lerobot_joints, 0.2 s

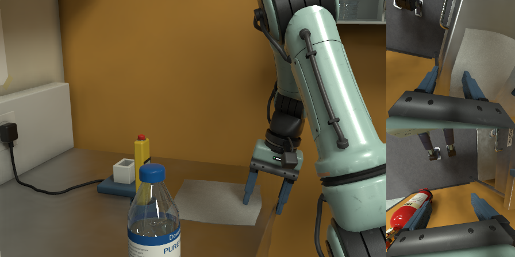R joints -49 21 -4 86 -19 82 48, 293 48 1057, 0 0 -100, 0 100 0, 94. L joints 11 6 -3 115 -41 50 17, 287 363 886, -2 23 -97, -11 97 23, 58. Torso joints 282. Camera -554 235 1276, 91 30 -27, 32 -95 0
{"right_j1.pos": -49.2, "right_j2.pos": 21.4, "right_j3.pos": -3.8, "right_j4.pos": 85.9, "right_j5.pos": -18.8, "right_j6.pos": 81.7, "right_j7.pos": 48.3, "right_grip.pos": 100, "left_j1.pos": 10.9, "left_j2.pos": 6.0, "left_j3.pos": -2.6, "left_j4.pos": 115.4, "left_j5.pos": -40.5, "left_j6.pos": 50.1, "left_j7.pos": 17.3, "left_grip.pos": 62, "t1.pos": 281.7}

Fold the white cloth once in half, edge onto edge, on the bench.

{"right_j1.pos": -49.1, "right_j2.pos": 21.6, "right_j3.pos": -3.8, "right_j4.pos": 85.6, "right_j5.pos": -18.8, "right_j6.pos": 81.9, "right_j7.pos": 48.2, "right_grip.pos": 100, "left_j1.pos": 6.6, "left_j2.pos": 6.9, "left_j3.pos": -1.6, "left_j4.pos": 120.2, "left_j5.pos": -51.6, "left_j6.pos": 51.4, "left_j7.pos": 28.7, "left_grip.pos": 40, "t1.pos": 281.3}
